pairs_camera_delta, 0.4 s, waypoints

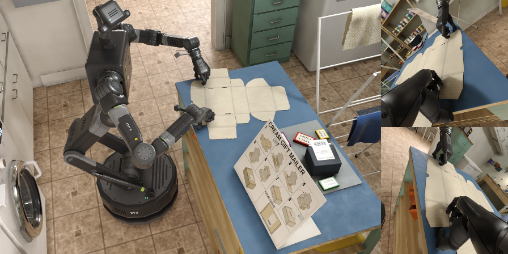R 65 -17 1948, 7 63 77, 44 -71 55, 25, tips 16 19 106, 16 74 107, 6 43 74, -10 40 66, -21 39 60. L 57 -249 2166, 8 72 69, -48 -58 66, 25, tips 16 -19 106, 16 -74 107, 6 -43 74, -10 -40 66, -21 -39 60. Base. Camera 1412, -4 -68 -73

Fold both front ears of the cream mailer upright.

R: position x=-2 y=-10 z=+7 rotation rx=+4.0 ry=-0.1 rz=+0.0 grip=+1 thumb thumb_x=+0 thumb_y=-1 thumb_z=+0 index index_x=+0 index_y=+1 index_z=+0 middle middle_x=+0 middle_y=+1 middle_z=+0 ring ring_x=+0 ring_y=+0 ring_z=+1 little little_x=+0 little_y=+0 little_z=+0 | L: position x=+0 y=+9 z=-8 rotation rx=-4.3 ry=+0.0 rz=+0.2 thumb thumb_x=+0 thumb_y=-1 thumb_z=+0 index index_x=+0 index_y=+0 index_z=+1 middle middle_x=+0 middle_y=+0 middle_z=+0 ring ring_x=+0 ring_y=-1 ring_z=+0 little little_x=+0 little_y=+0 little_z=+0 | base forward=+0 left=+0 turn_left=-0.1
